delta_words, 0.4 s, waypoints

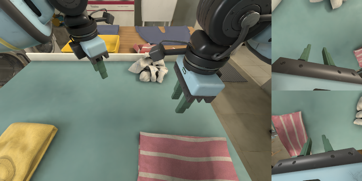R 116 246 178, -5 100 0, -1 0 100, 36. L -120 234 300, 5 99 9, 63 4 -77, 39. Base. Head 0 48. Camera 1149, 0 74 67, 100 0 0

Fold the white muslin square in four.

R right 0 tipaway 1 L right 17 away 50 tipaway 2 ccw 17 tipright 1 B500500500
